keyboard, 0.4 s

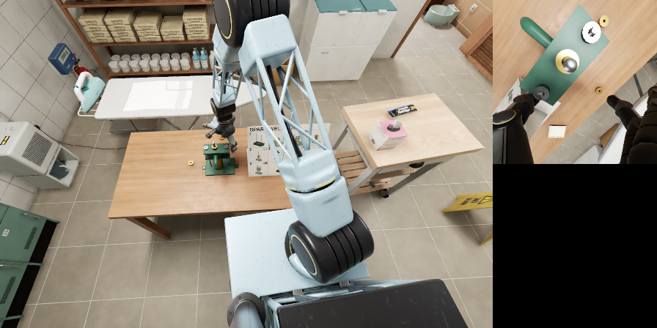R -116 884 649, -8 99 12, -66 -14 74, 124, tips 0 -76 177, 30 125 157, 0 71 178, -30 122 160. Base. Camera 1882, 0 87 49, 100 0 0

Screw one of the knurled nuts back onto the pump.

> a12 f38 w43 k1 q12 l1 x26 thumb 0 8 -1 middle 0 -14 0
